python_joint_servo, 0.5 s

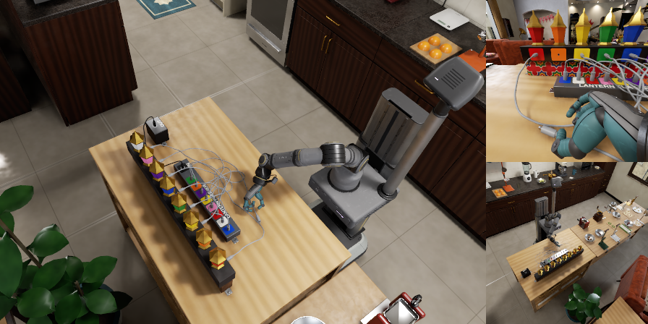R joints -12 43 -51 116 -75 -69 110, 497 -89 32, 14 68 -72, 96 -27 -7, 14, tips 14 20 91, 14 58 92, 5 36 62. Torso joints 491. Base. Camera 1063 494 1444, -38 -47 -80, -82 57 5
arm.servo_j([-0.214, 0.755, -0.895, 2.017, -1.304, -1.201, 1.924])
arm.gripper.move(0.014)
arm.move_thumb(0.014, 0.020, 0.091)
arm.move_index(0.014, 0.058, 0.092)
arm.move_middle(0.005, 0.036, 0.062)
torso.move(0.491)
base.move(0.000, 0.000, 0.000)

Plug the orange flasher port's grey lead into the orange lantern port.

arm.servo_j([-0.216, 0.755, -0.868, 2.071, -1.207, -1.197, 1.808])
arm.gripper.move(0.011)
arm.move_thumb(0.014, 0.023, 0.090)
arm.move_index(0.014, 0.055, 0.091)
